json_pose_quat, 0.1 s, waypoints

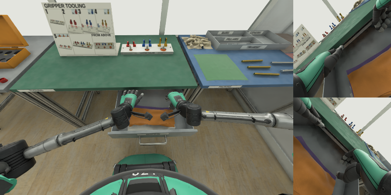R 440 -154 759, 27 -1 -96, 95 17 26, 29, tips 15 25 124, 21 69 125, 4 69 125, -12 69 121, -27 71 109. L 440 51 755, 25 -1 -97, -96 13 -25, 17, tips 60 -101 76, 24 -132 108, 4 -133 119, -16 -131 111, -39 -119 89. Base. Head -3 46. Camera 149 -4 1248, 57 -4 -82, -5 -100 1
{"right": {"position": [0.440, -0.154, 0.759], "rotation": [0.106, 0.640, 0.757, 0.084], "gripper": 0.029, "thumb": [0.015, 0.025, 0.124], "index": [0.021, 0.069, 0.125], "middle": [0.004, 0.069, 0.125], "ring": [-0.012, 0.069, 0.121], "little": [-0.027, 0.071, 0.109]}, "left": {"position": [0.440, 0.051, 0.755], "rotation": [0.093, -0.655, 0.745, -0.086], "gripper": 0.017, "thumb": [0.060, -0.101, 0.076], "index": [0.024, -0.132, 0.108], "middle": [0.004, -0.133, 0.119], "ring": [-0.016, -0.131, 0.111], "little": [-0.039, -0.119, 0.089]}, "base": [0.000, 0.000, 0.000], "head": [-0.050, 0.799]}

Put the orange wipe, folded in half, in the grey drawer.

{"right": {"position": [0.441, -0.154, 0.758], "rotation": [0.099, 0.640, 0.758, 0.079], "ring": [-0.013, 0.068, 0.121]}, "left": {"position": [0.446, 0.051, 0.761], "rotation": [0.100, -0.653, 0.745, -0.092], "gripper": 0.000, "thumb": [0.042, -0.066, 0.088], "index": [0.017, -0.059, 0.127], "middle": [0.005, -0.051, 0.096], "ring": [-0.012, -0.056, 0.101], "little": [-0.029, -0.061, 0.096]}, "base": [0.000, -0.001, 0.000], "head": [-0.062, 0.793]}
